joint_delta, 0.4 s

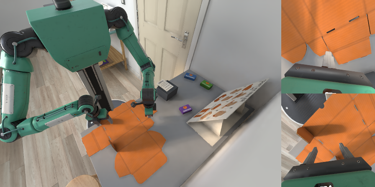R joints 31 36 -63 124 44 -93 104, 394 -97 864, 7 16 -99, 53 83 17, 76. L joints 18 21 -33 106 27 -106 92, 498 167 821, 4 0 -100, -80 59 -3, 0. Torso joints 728. Base. Camera 848 -106 1557, -56 35 -75, 58 81 -5

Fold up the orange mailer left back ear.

R571500411424483524239500 L493466572449473495652500 B500500500
